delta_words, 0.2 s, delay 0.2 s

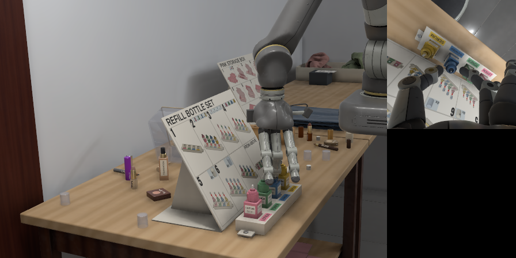R 188 433 1349, 0 100 0, 6 0 -100, 37, tips 0 -31 176, 30 121 160, 0 29 178, -30 115 166. Base. Camera 543, -1 24 97, 100 3 0

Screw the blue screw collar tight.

R right 1 up 9 away 1 ccw 41 open 1t500500500i500503497m500501500r500507495 B500500500
